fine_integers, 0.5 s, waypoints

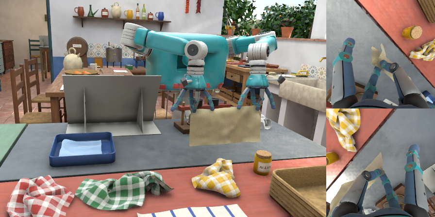R 581 -206 182, 8 -1 -100, -99 8 -8, 0, tips 0 -7 125, 80 0 120, 0 6 126, -75 0 122. L 608 53 186, 19 -3 -98, 98 -8 20, 0, tips 0 7 125, 75 0 122, 0 -5 127, -75 0 122. Base. Camera 1489 -644 452, -91 32 -26, 32 95 4
58135,-20604,18244,-20929,22734,-925,0,0,-684,12462,8050,0,12029,0,564,12611,-7519,0,12191,60764,5335,18552,21897,20196,1788,0,0,708,12547,7513,0,12188,0,-507,12687,-7516,0,12181,0,0,0

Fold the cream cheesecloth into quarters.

55256,-20434,14082,-21158,22983,-388,0,0,2546,9706,8428,0,11726,0,-3873,8041,-7558,0,12161,57866,5534,14327,22479,20757,1262,0,0,-2673,9620,7559,0,12223,0,4135,8058,-7559,0,12159,-3,0,0
